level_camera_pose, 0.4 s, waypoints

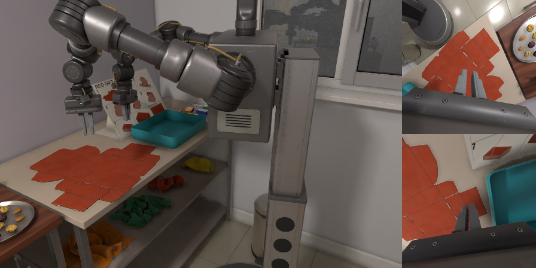R -345 502 1340, -3 100 -3, 53 4 85, 5. L -387 415 980, 0 100 0, -97 0 -23, 12. Base. Camera 649, 0 40 92, 100 1 0
R414626585497600497553504585005 L403604495500600500403500477012 B500500500

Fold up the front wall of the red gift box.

R410633586496600502539500592000 L406618485500600500414500551001
